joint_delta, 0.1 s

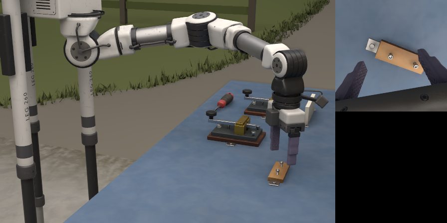R joints -29 101 102 67 76 84 -79, 877 -46 897, 0 1 -100, 67 -74 0, 84. Torso joints 611. Base. Camera 1183 -1183 1375, -46 83 -31, 87 49 0

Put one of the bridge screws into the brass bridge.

R499499501501501498500500 B500500500
